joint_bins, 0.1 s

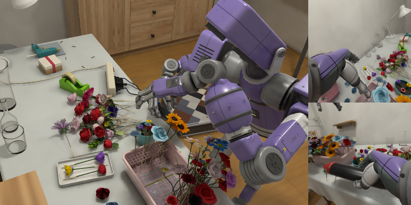R joints -27 6 58 131 110 -65 -27, 201 -314 776, 27 65 -71, 96 -19 19, 40, tips 15 19 124, 21 75 125, 4 74 125, -13 71 122. L joints 117 7 -54 114 61 -88 56, 425 -161 1051, 0 -30 -95, -73 66 -20, 96, tips 15 12 123, 21 -106 124, 4 -106 125, -13 -107 122. Torso joints 303. Base. Camera 1058 392 1737, -58 -52 -63, -70 71 6

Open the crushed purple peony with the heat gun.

127 124 140 124 140 118 110 68 128 128 128 128 128 128 128 128 128 128 128 128 128 128 128 128 128 128 128 255 128 128 128 128 128 128 128 128 128 128 128 128 128 128 128 128
